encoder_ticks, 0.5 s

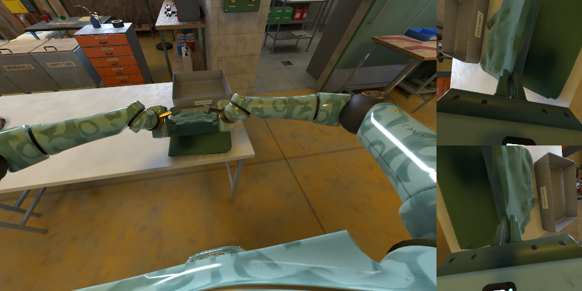R joints 85 32 -97 93 -147 55 -32, 615 -82 117, 58 30 -76, 79 0 61, 7. L joints 85 33 -95 91 -144 53 -36, 622 98 120, 58 -30 -76, -79 0 -61, 8. Torso joints 327. Base. Head -10 52. Camera 145 -13 556, 61 -11 -79, -17 -98 0
3019,2407,943,3102,370,2671,1685,7,3011,2427,963,3089,405,2655,1642,8,327,0,0,2048,1935,2639

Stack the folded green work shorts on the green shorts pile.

2989,2423,934,3146,344,2686,1717,4,2984,2445,950,3134,379,2673,1670,8,327,0,0,2048,1934,2639
